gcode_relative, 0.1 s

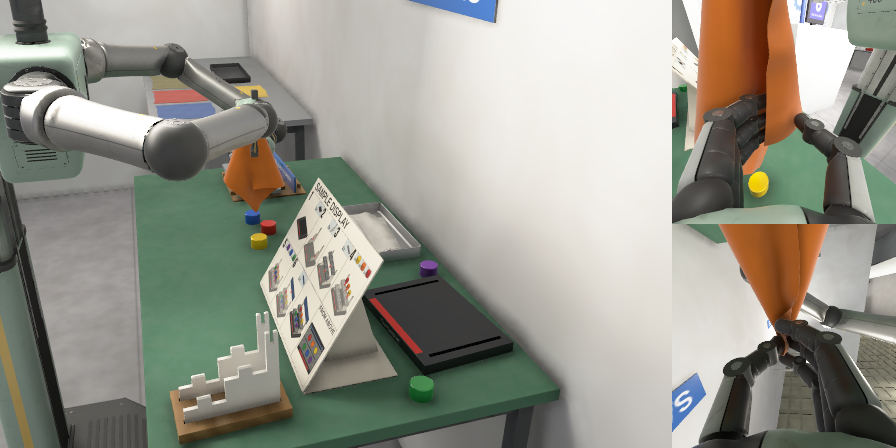R 515 36 1202, 8 98 -17, -100 9 1, 0, tips 0 -7 146, 23 -1 145, 0 10 149, -23 -1 145. L 494 90 1050, -53 -84 -9, -85 53 0, 22, tips 0 21 145, 23 -19 146, 0 -19 147, -23 -19 147. Base. Camera 273 -1489 1617, 26 87 -43, 96 -29 1

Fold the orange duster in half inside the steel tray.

T2 G91 G1 X0.0 Y0.0 Z0.0 A0.0 B0.0 C0.0 S14.0
T2 M100 (thumb) 0.0 -1.5 0.0
T2 M100 (index) 0.0 2.0 0.0
T2 M100 (middle) 0.0 2.0 0.0
T2 M100 (ring) 0.0 1.5 0.0
